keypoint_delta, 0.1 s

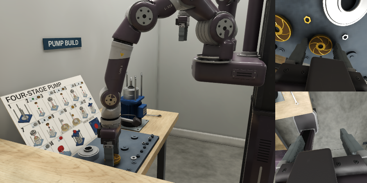R 266 24 1300, -1 100 0, 37 0 93, 94. L -89 425 685, 1 100 0, 13 0 99, 68. Base. Camera 1180, 0 26 97, 100 0 0

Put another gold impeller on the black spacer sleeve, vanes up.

R500500500 L500500500497500484503500516
